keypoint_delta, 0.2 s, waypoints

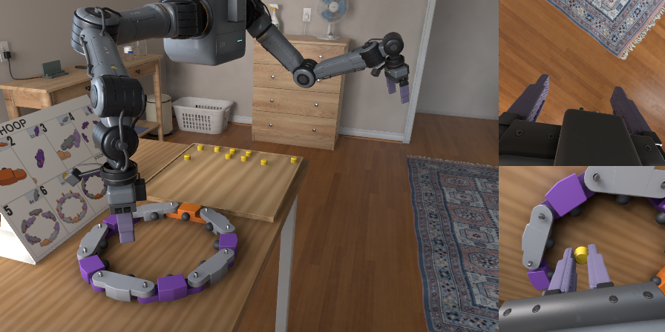R -244 476 732, 0 100 1, -28 -1 96, 21. L 589 378 1590, 31 94 16, 18 11 -98, 94. Base. Camera 561, 1 40 92, 100 -2 0

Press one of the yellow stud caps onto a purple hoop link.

R463510438489500518510501481 L501499500497499499499500499 B500500500
